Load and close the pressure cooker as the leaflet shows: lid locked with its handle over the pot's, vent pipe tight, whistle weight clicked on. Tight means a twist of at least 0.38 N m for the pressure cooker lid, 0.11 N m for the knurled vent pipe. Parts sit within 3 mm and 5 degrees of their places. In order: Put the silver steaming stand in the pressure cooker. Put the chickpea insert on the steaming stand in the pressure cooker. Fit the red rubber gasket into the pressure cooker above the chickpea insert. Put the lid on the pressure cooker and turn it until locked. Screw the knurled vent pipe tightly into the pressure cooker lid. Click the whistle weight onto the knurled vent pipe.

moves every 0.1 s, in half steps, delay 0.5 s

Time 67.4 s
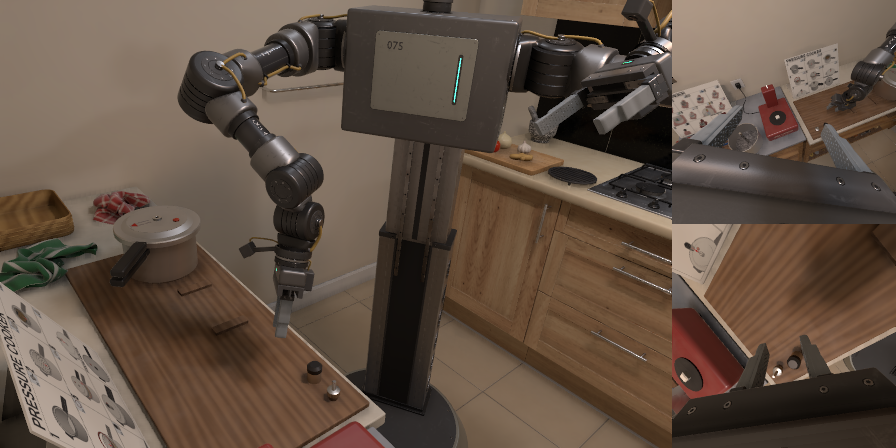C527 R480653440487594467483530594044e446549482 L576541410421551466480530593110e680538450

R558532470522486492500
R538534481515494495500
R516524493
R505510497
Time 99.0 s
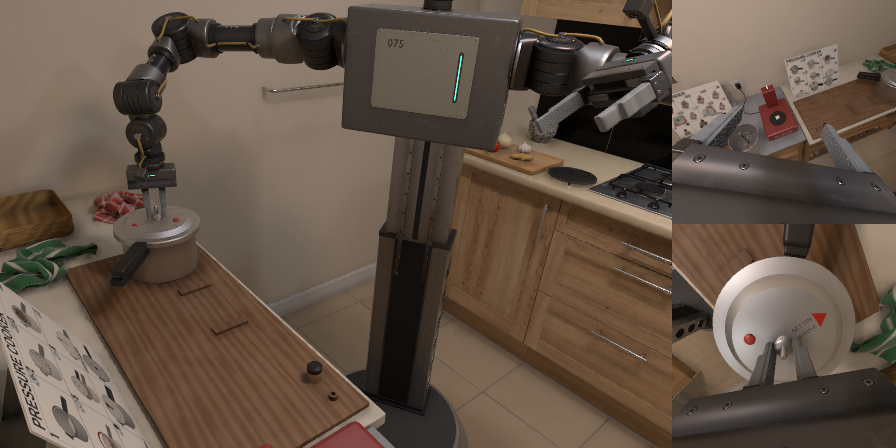C527 R394643536500600500405500470024e400542588 L577540410421551466480530593110e680537451

R500504500500618500500
R500504500500618500500
R500502500500618500504
R500502500500618500500
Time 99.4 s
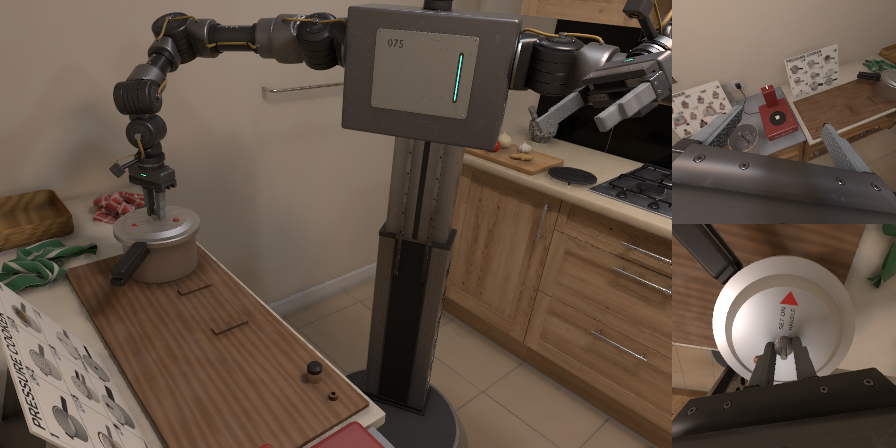C527 R394643536500600500417500555024e400542588 L577540410421551466480530593110e680537451

R500502500500610500504
R500502500500574500500
hold
R500500500
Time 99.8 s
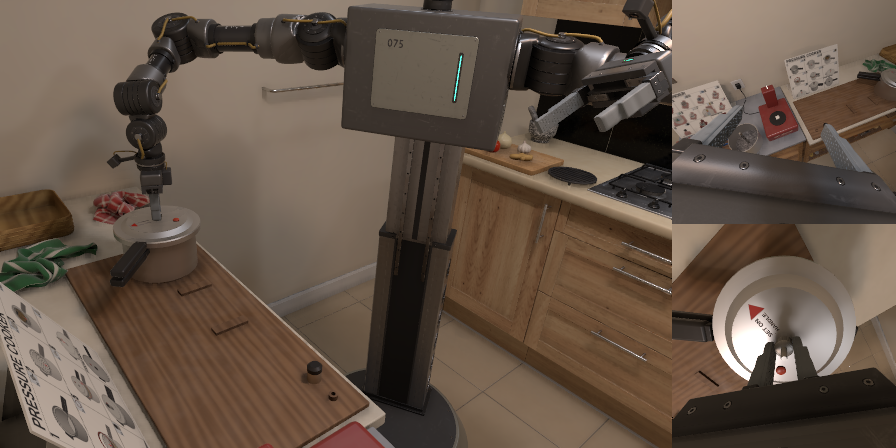C527 R394643536500600500472500596025e400542588 L576540410421551466480530593110e680537451

hold
hold
R500500500500500500504
hold
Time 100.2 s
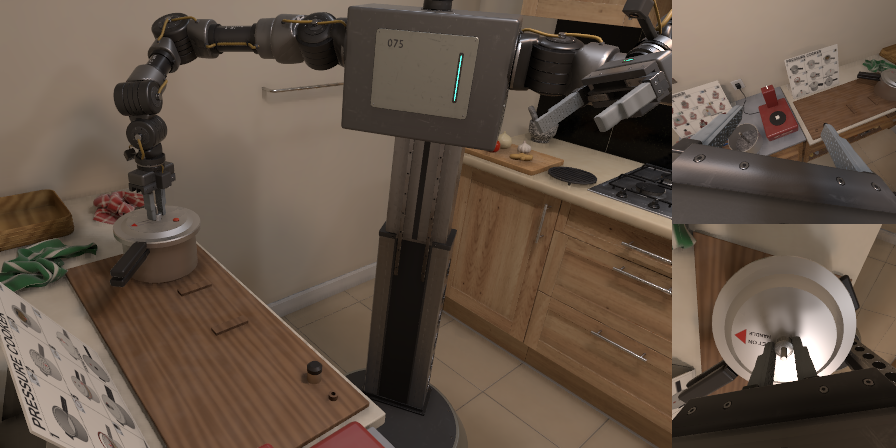C527 R394643536500600500542500591024e400543588 L577540410421551466480530593110e680537451

hold
R500500500500500500515
R500500500500502500509
hold
R500500500500500500500
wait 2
R500476500
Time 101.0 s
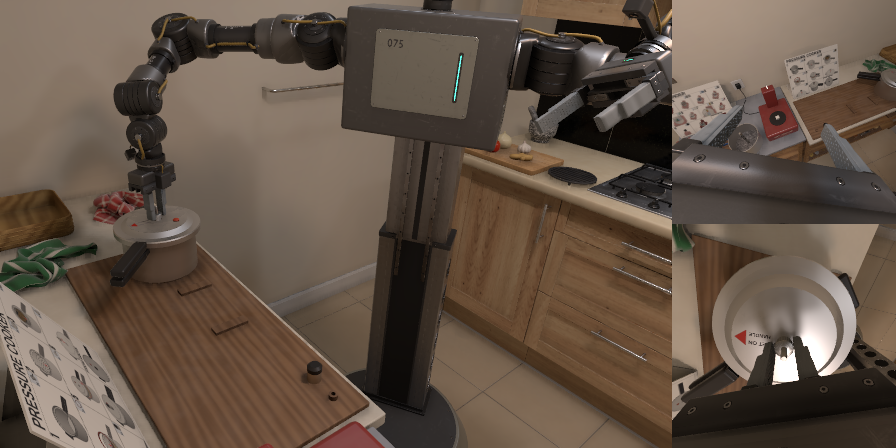C527 R394643536500600500542500591033e400543588 L576540410421551466480530593110e680537451

R504450499
R519432483500496500505
R542434463498492500500
R564462443494480501500
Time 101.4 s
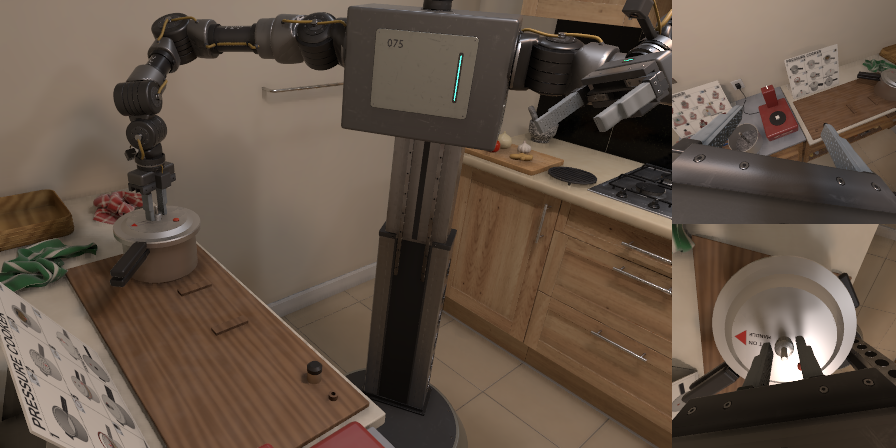C527 R394643536500600500543500590033e400543588 L576540410421551466480530593110e680537451

R576494431492470500500
R576514431490462500500
R567518437488462500503
R561518444487460502500
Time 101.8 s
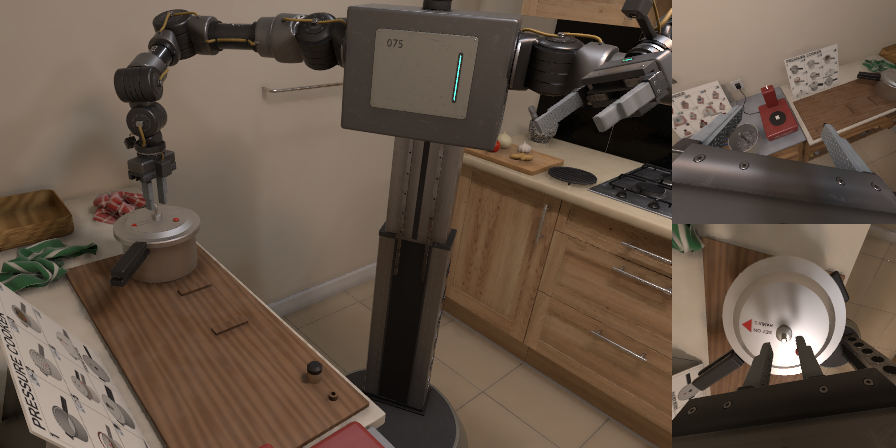C527 R395635535500600500542500591033e400540590 L576540410421551466480530593110e680537450

R561518446487460504500
R563518445487462504500
R564518443487462504504
R562518442487462506500
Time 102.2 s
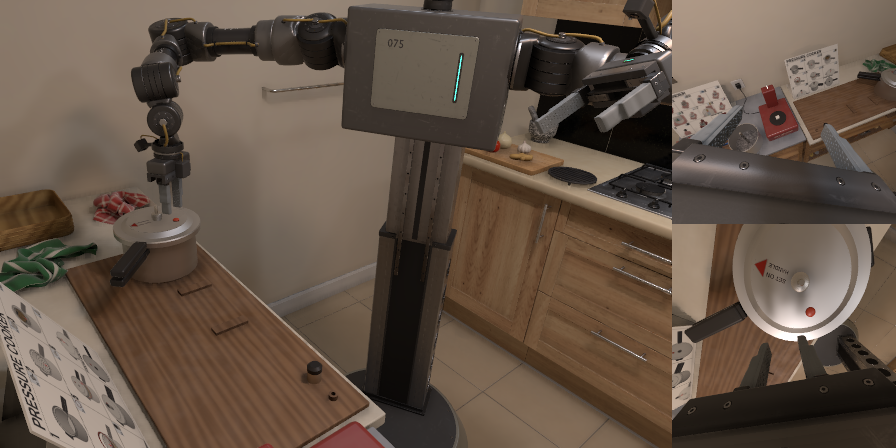C527 R410632521500600493521507598041e399544583 L577540410421551466480530593110e680537451

R562518442486460508500
R561518444486462508500e506532446
R561518444486462508504e510534445
R561516444488462510500
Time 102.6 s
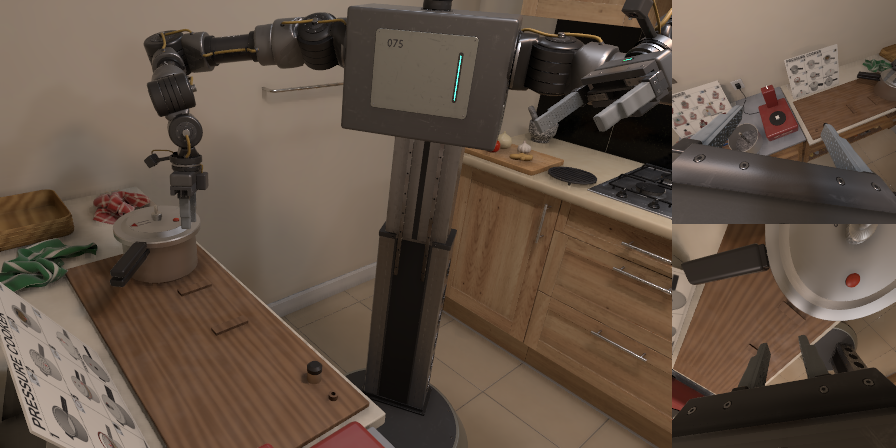C527 R422635510500599485494515599045e399551575 L576540411421551466480530593110e680537450

R563516445488460510500
R564516443486462512500
R561518444486464512503
R561518444488464512500
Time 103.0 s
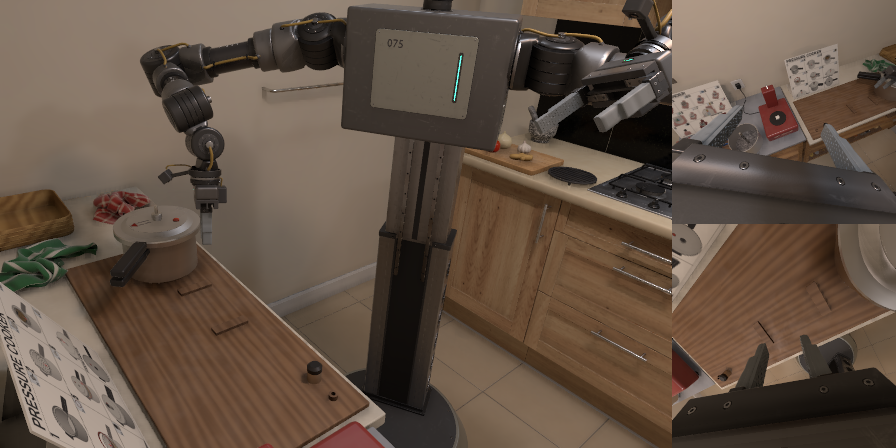C527 R435639499501597476467523592049e399558565 L576540410421551466480530593110e680537450

R561518446487462514500
R561518444487462514500
R561516444487464516500
R561516444485464515500
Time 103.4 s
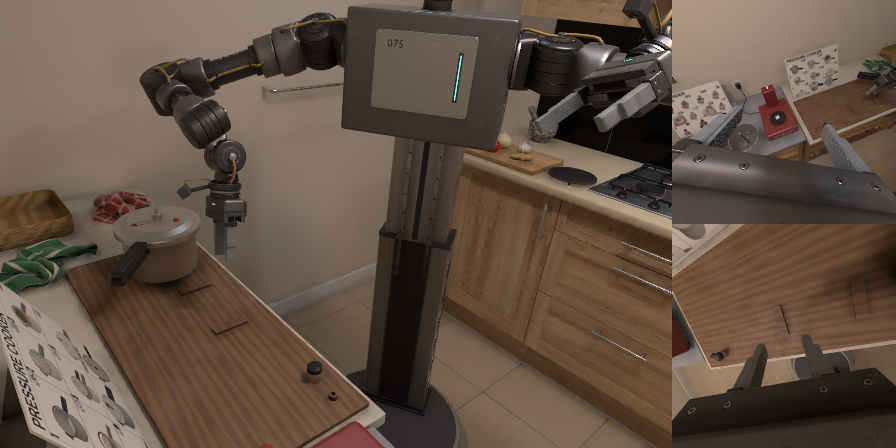C527 R446642489501595469445527579049e402567553 L576540410421551466480530593110e680537450

R561516444485466515504
R561516446486466518500
R561516446486466518500e537532456
R561516444486466518500e538528460
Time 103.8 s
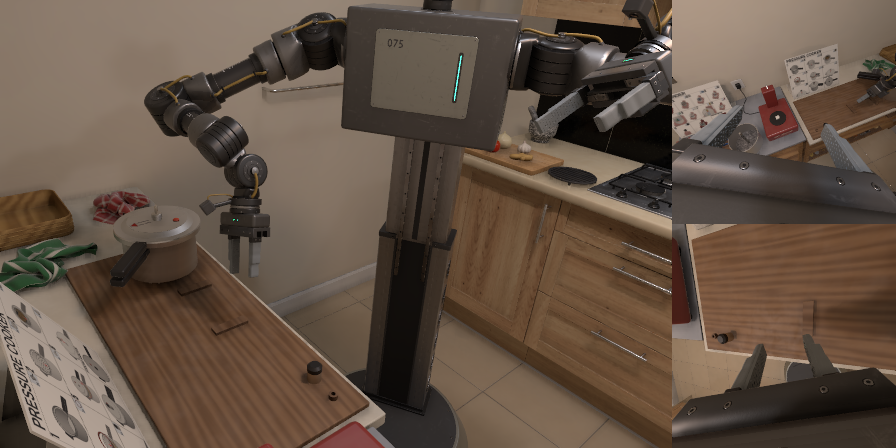C527 R459646476502592460422526557052e408575542 L576540410421551466480530593110e680537450

R562516442486466520497
R564516443486466520500
R566518441486468520500
R571524436486472518500
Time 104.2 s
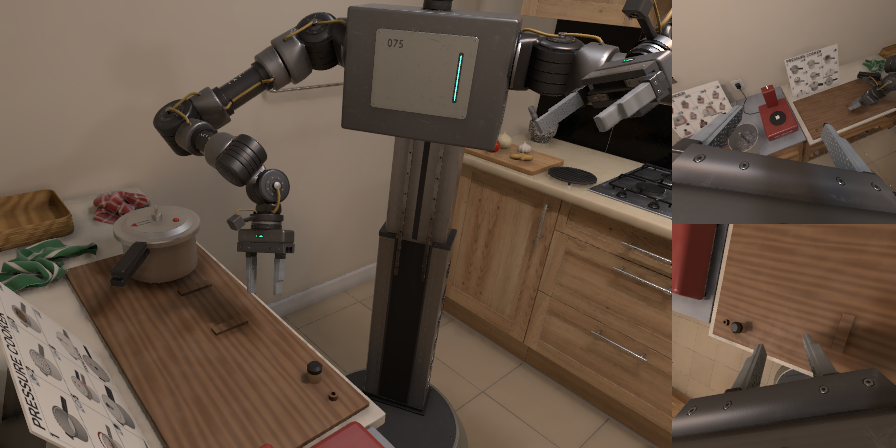C527 R470649466502588453410522537052e415583533 L576540410421551466480530593110e680537450

R571530436489476516500
R555534445492484511500
R532532461
R512522480
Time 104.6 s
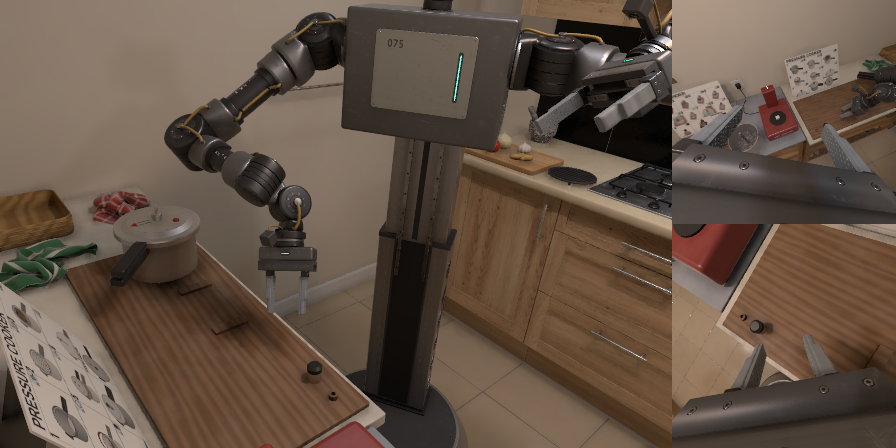C527 R483653455502584446401511513053e424589525 L576540410421551466480530593110e680537450

hold
hold
hold
hold
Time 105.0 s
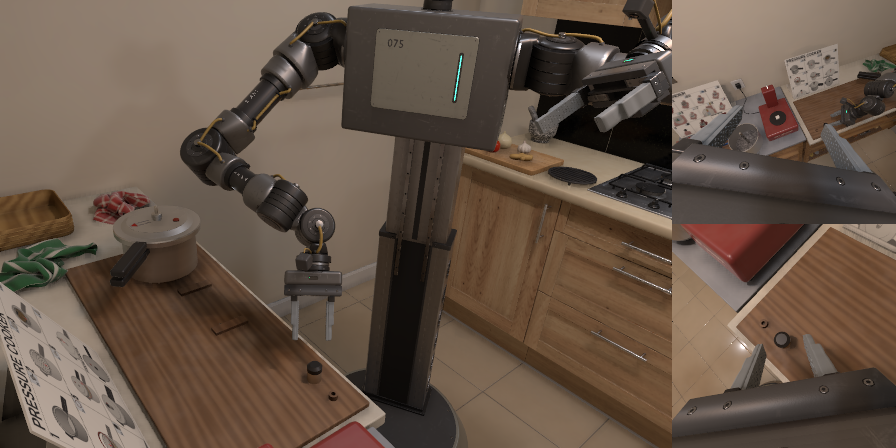C527 R497660442503580441400500495053e434594515 L577540410421551466480530593110e680537450

R503524494500504500500
R504546491502508500500
R503560486
R501554484500504500500
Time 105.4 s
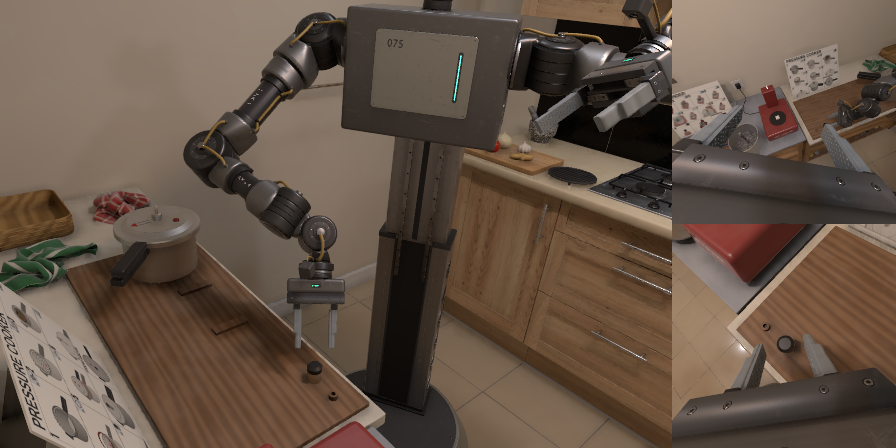C527 R498661440503580440400500495053e436595514 L576540410421551466480530593110e680537450

R500548488
R502534490
R499518494
hold
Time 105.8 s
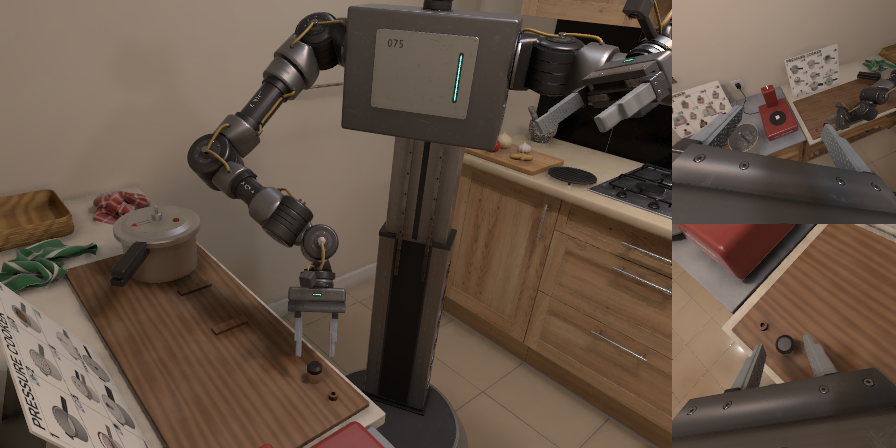C527 R498667439501581441400500498053e438597514 L577540410421551466480530593110e680537451

hold
R500500500500500500460
R500500500500500500460
R500500500500500500460
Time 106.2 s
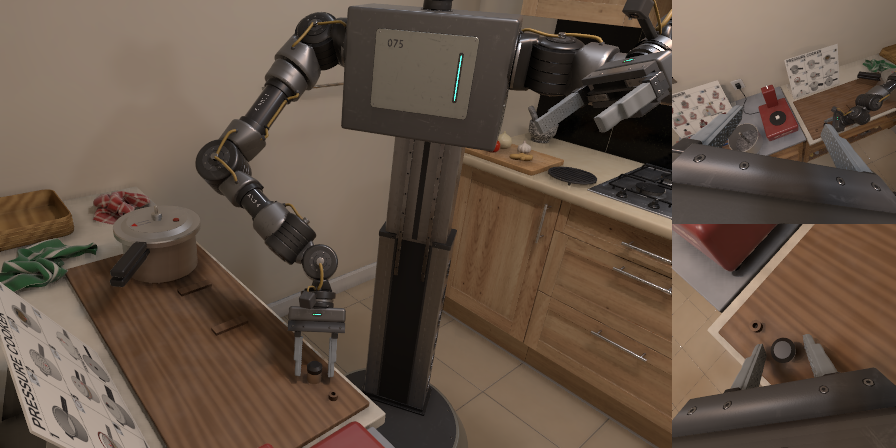C527 R498676436500580441400500500053e443599512 L576540410421551466480530593110e680537451

R500498500500500500460
R500498500500500500466
hold
R500500502
hold
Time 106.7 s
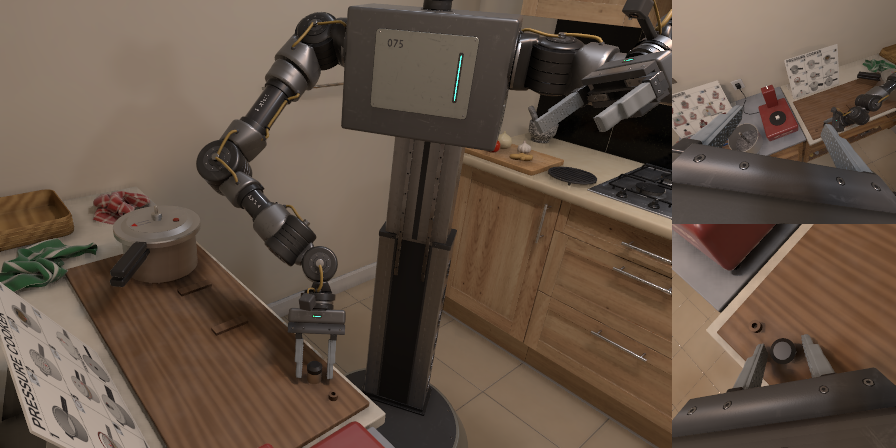C527 R498676436500580441400500499041e443599512 L576540410421551466480530593110e680537451

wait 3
R500488500
R500476500
R500462500
R500456500
R500456500
R500462500
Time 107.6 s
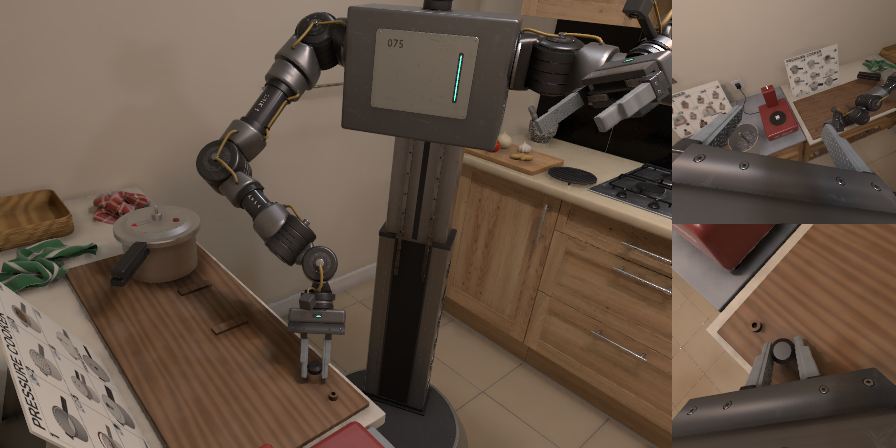C527 R498676436500580441400500499028e443599512 L576540410421551466480530593110e680537451

R500478500
hold
hold
R485494515
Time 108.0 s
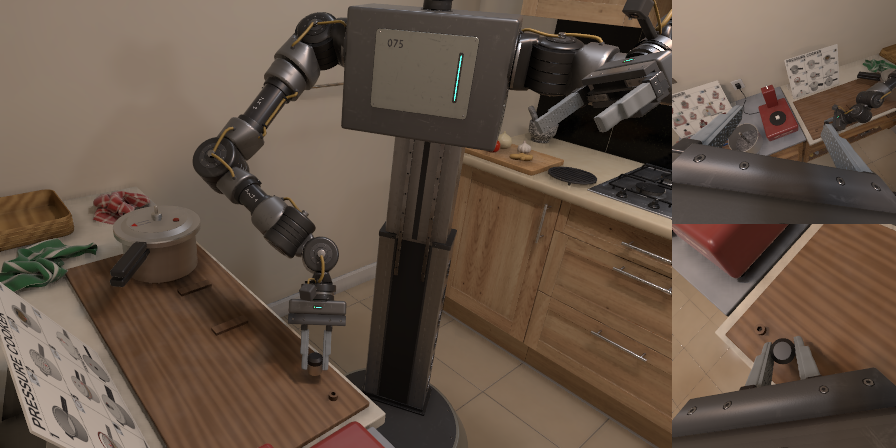C527 R498670436500580441400500499028e441598512 L576540410421551466480530593110e680537451

R465486532500502500500
R443478552502508498500
R429472566504514499500
R418470576507522497500
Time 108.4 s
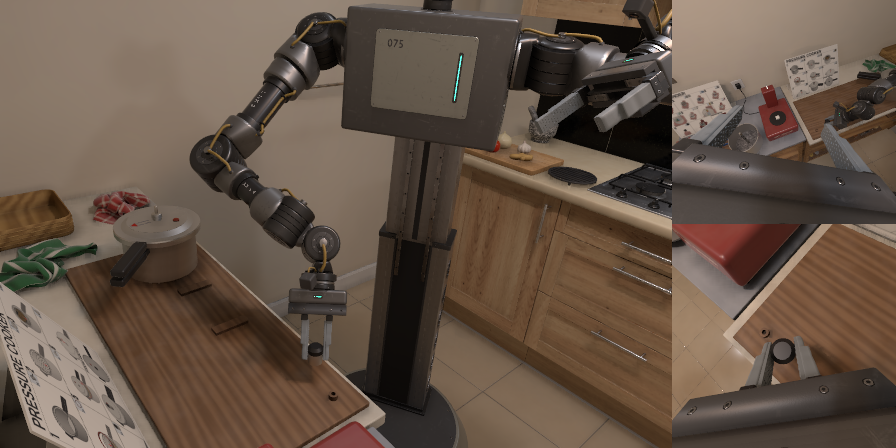C527 R498665436500580441400500499028e440597512 L576540410421551466480530593110e680537451

R416470578507528497500
R416470578509532498500
R416470578508534500500
R414470577508536500500e472478519
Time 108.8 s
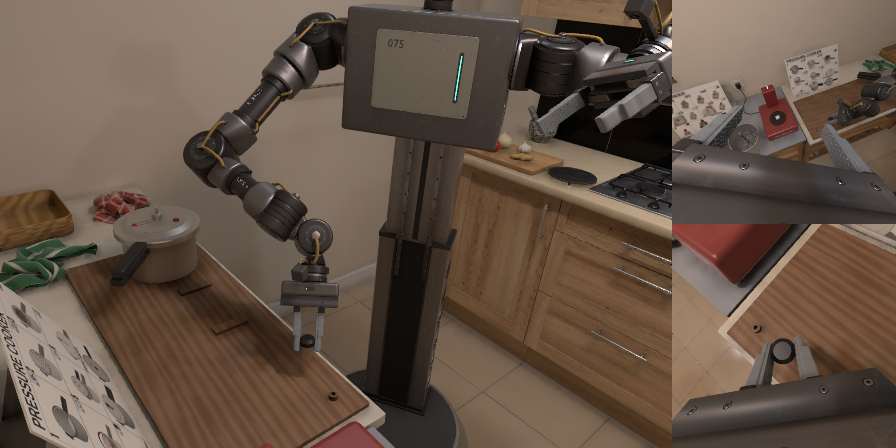C527 R492663441499581441400500501028e434595517 L577540410421551466480530593110e680537451

R412472577506536499500e465450500
R412470577506536501500e457426482
R412470579506536501500e453400469
R410470579506538501500e456384465
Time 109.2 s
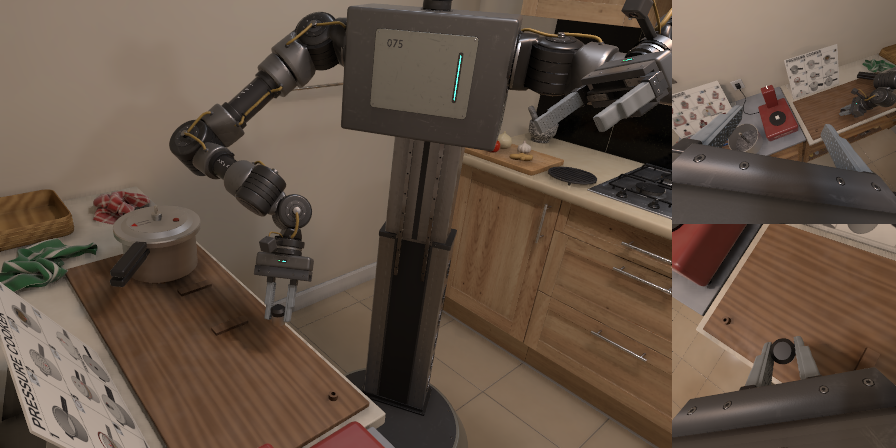C527 R476656457491583445402502519028e424593529 L576540410421551466480530593110e680537451

R410470581506538501500e458382476
R410468581504538503500e465394489
R411468581504536503500e470410509
R411468581501536504500e471420523
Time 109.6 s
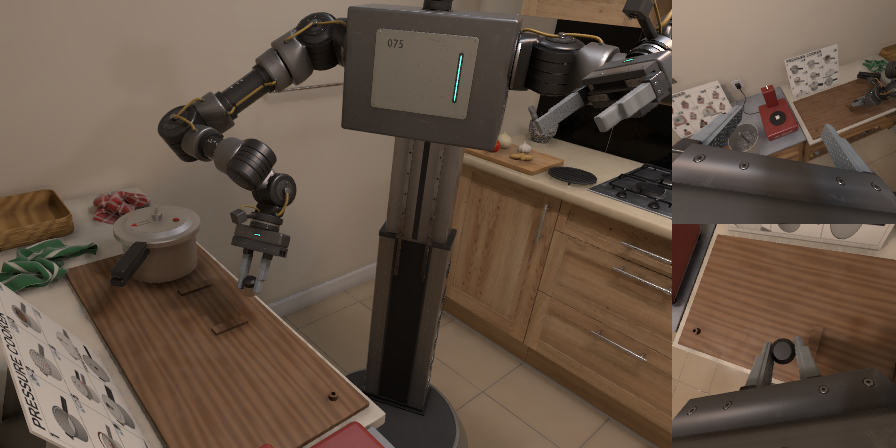C527 R461651470481585451408502539028e417585531 L577540410421551466480530593110e680537451

R411468583501536504500e471422533
R413468581499536504500e475420544
R411468581499538506500e472432564
R414468579497536506500e473452591
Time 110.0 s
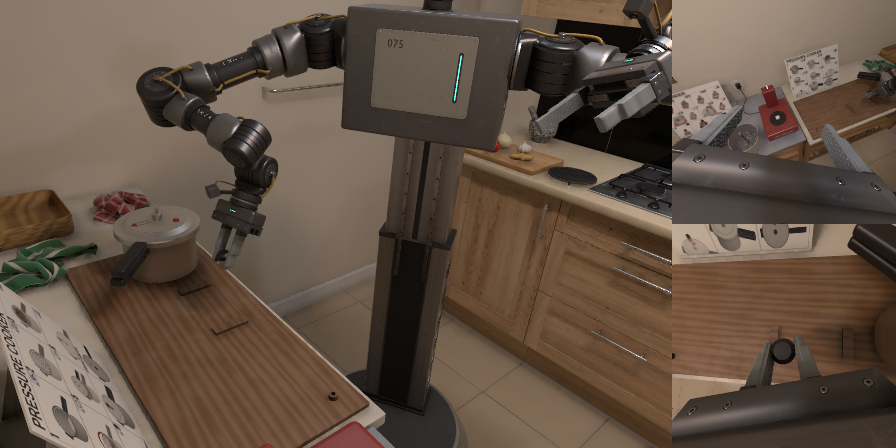C527 R442644488469586460422501562028e408563528 L576540410421551466480530593110e680537451

R413466581497536506500
R413466583497534507500
R413468581497532507500
R418474578497524506500
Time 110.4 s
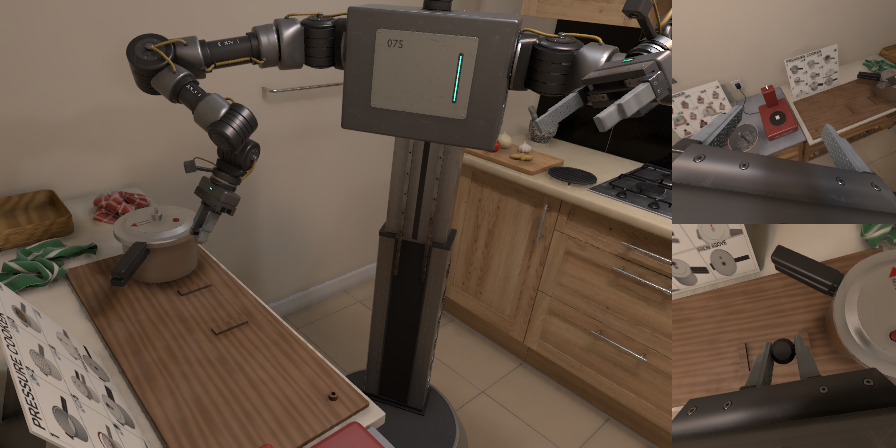C527 R427638502459585468437499577028e402547535 L576540410421551466480530593110e680537450

R426480571497518506500
R445498553
R465514532
R483514513
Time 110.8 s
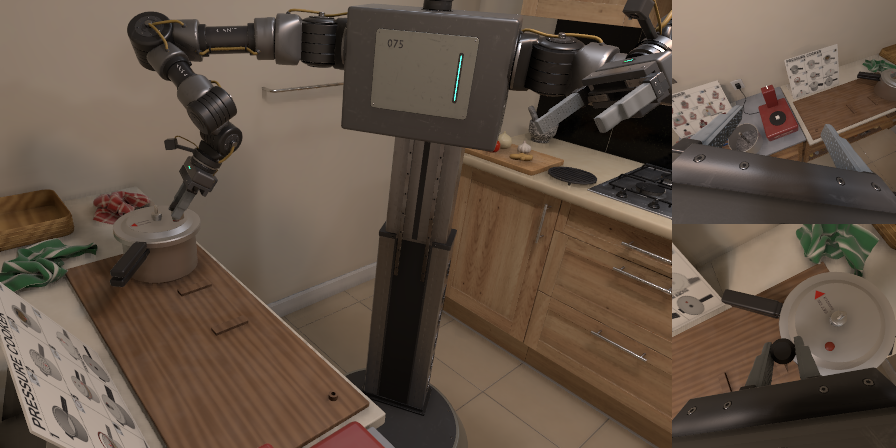C527 R410632518450583477457499590028e397540557 L576540410421551466480530593110e680537451

R495506503500500500500
hold
hold
R500498500
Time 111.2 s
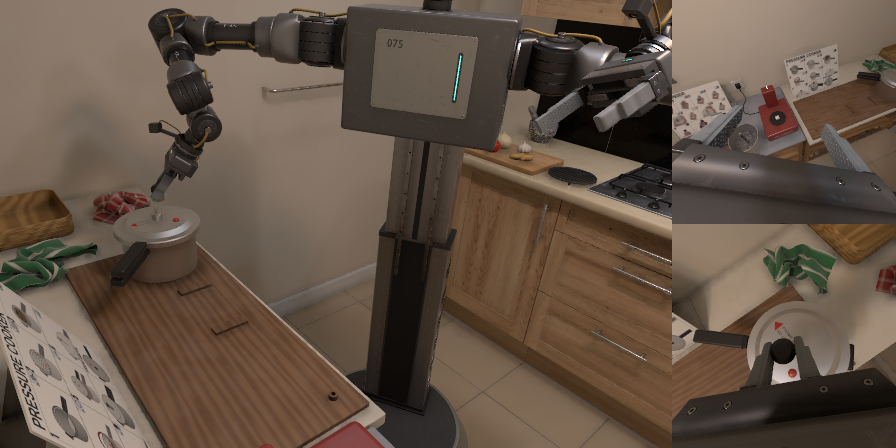C527 R394627534443581484473500596028e400540588 L576540411421551466480530593110e680537450

R500506500
R500520500
R500530500
R500530498
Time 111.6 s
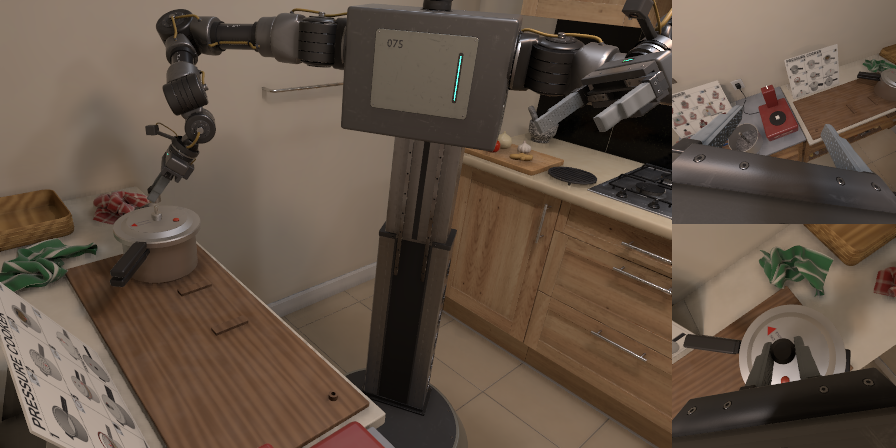C527 R391629536443581484473500596028e402541594 L576540410421551466480530593110e680537451

R500526500
R500524500
R500518500
hold
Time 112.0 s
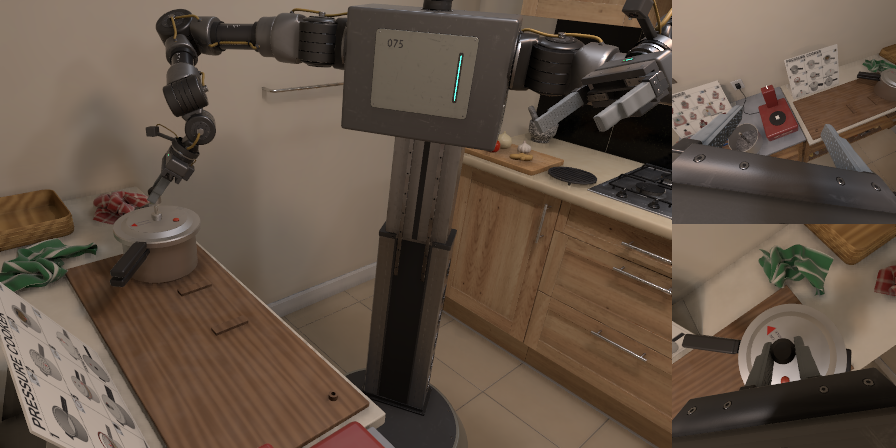C527 R391631536443581484473500596028e401541593 L576540411421551466480530593110e680537450

hold
R500504502500500500500
hold
hold
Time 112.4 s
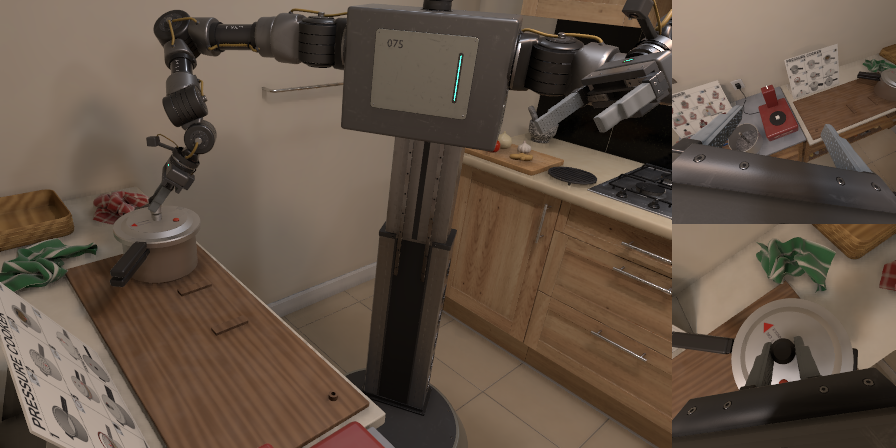C527 R391636535443581484473499596028e401542591 L576540410421551466480530593110e680537450

R500500500
R502498500
hold
hold
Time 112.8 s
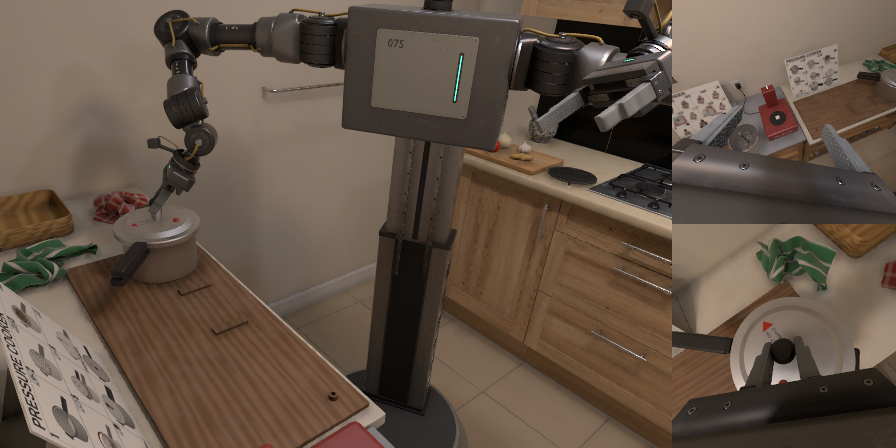C527 R391637535443580484473500596028e401542591 L577540410421551466480530593110e680537450

hold
R500500500
R500502500500500500516
hold
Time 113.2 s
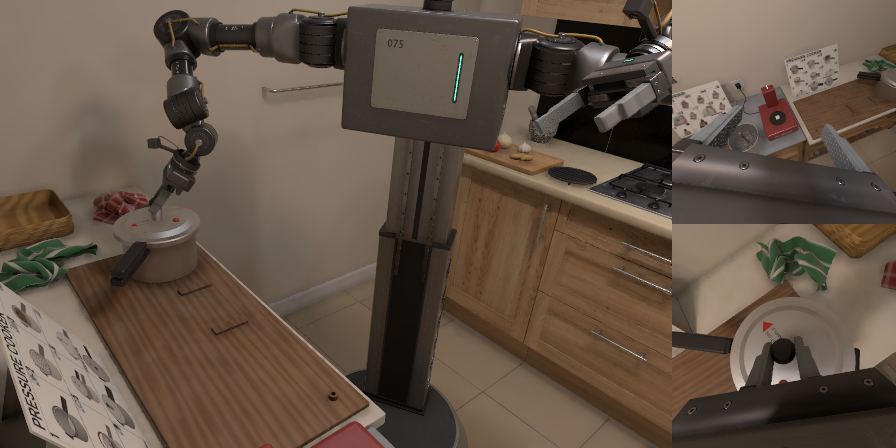C527 R391637535443580484473500596028e401542591 L577540410421551466480530593110e680537451

hold
hold
hold
R500500500
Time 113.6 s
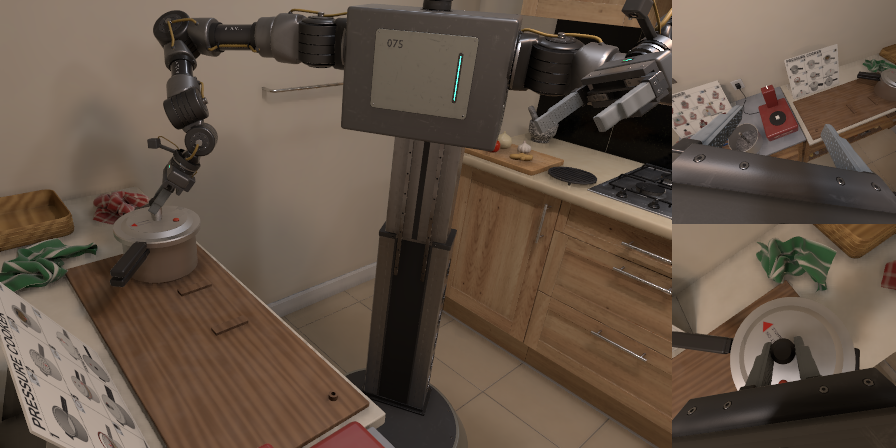C527 R391637535443580484473500596028e401542591 L576540410421551466480530593110e680537450

hold
hold
hold
R504480501
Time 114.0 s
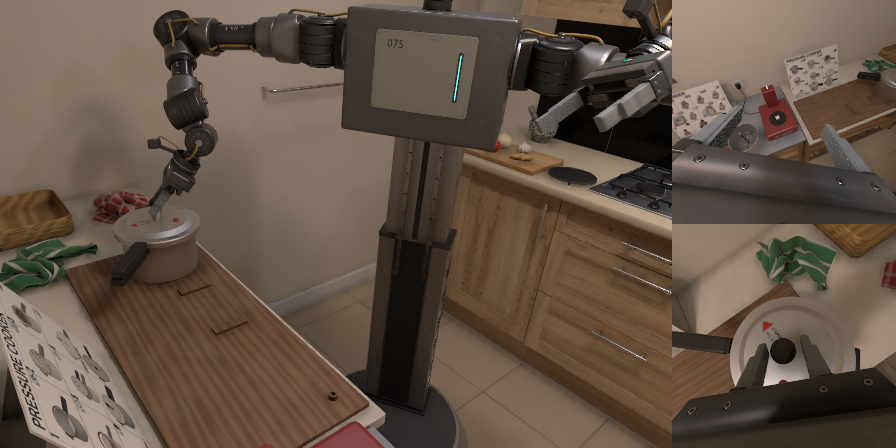C527 R391638535443580484473500596044e401542591 L576540410421551466480530593110e680537450

R506458499500500500509
R505438483
R499428461500500500520
R490434433
R481450415e482492413
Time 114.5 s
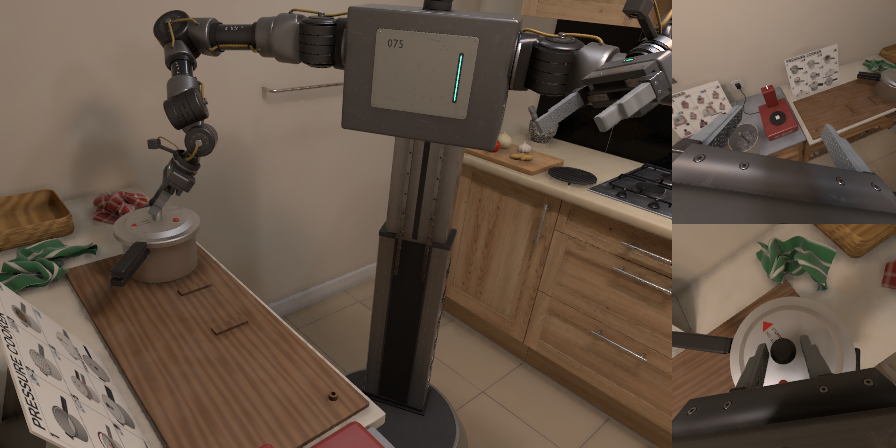C527 R391638535443580484473500596044e401542591 L577540410421551466480530593110e680537450

R479464406e485492408
R482472411e490484413
R485476428e493474428 L500500502
R489484451500500500505e497476451
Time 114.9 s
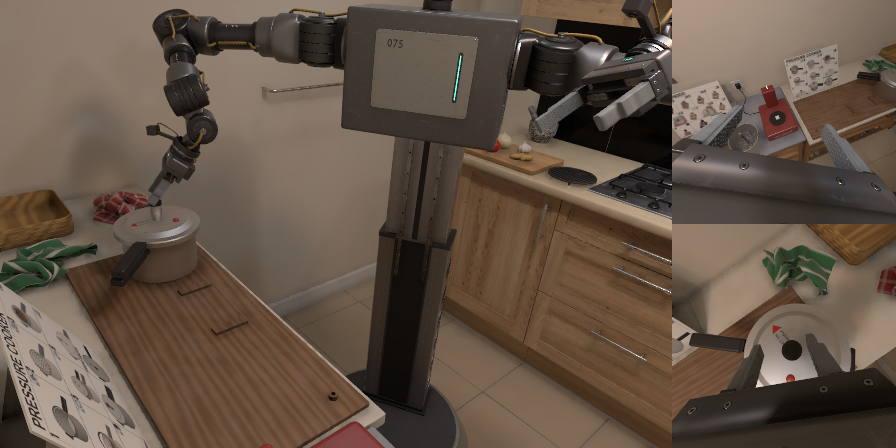C527 R392627532443580483472501596064e400540588 L576540411421551466480530593110e680537450

R495492473e499482471
Re498492487
R500498500500500500497
hold
